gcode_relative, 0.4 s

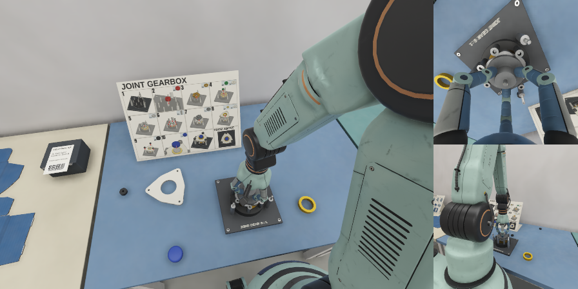R 298 45 89, 0 0 -100, 90 43 0, 35, tips 0 -26 147, 21 13 147, -22 14 147. Base. Camera 43 197 700, 59 -11 -80, -18 -98 0

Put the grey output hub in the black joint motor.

G91 G1 X0.0 Y0.0 Z-0.6 A0.0 B0.0 C0.0 S46.6
M100 (thumb) 0.0 -6.7 -0.5
M100 (index) 4.8 2.5 -0.1
M100 (middle) -5.9 2.5 -0.4
